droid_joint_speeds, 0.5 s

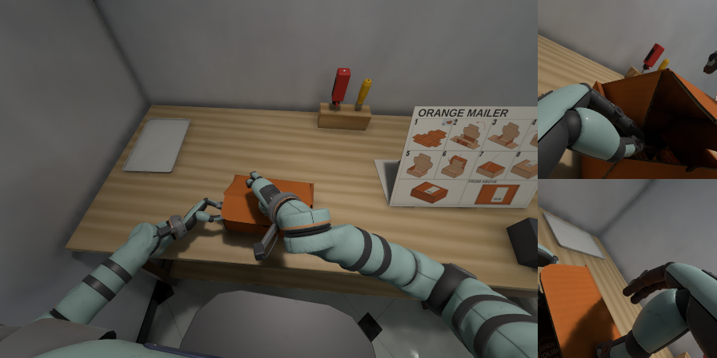R joints 38 18 -59 124 25 -89 72, 372 84 180, 29 23 -93, 74 56 37, 59, tips 12 5 105, 18 76 105, 3 76 105. L joints -9 36 -16 101 135 -36 -9, 367 172 85, 6 -98 -18, -100 -6 -1, 0, tips 12 -33 104, 17 -40 104, 4 -41 105. Torso joints 273. Base. Head 9 50. Camera 113 12 640, 57 10 -82, 15 -99 -1

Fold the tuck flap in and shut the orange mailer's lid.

[-0.12, -0.06, -0.06, -0.30, -0.56, 0.22, 0.23, 0.18, 0.000, -0.004, 0.000, 0.000, 0.000, 0.000, 0.000, 0.000, 0.000, 0.00, 0.00, 0.00, 0.00, 0.00, 0.00, 0.00, 1.00, 0.000, 0.000, 0.000, 0.001, -0.003, 0.000, 0.000, 0.000, 0.000, 0.001, 0.000, 0.000, 0.000, 0.00, 0.00]
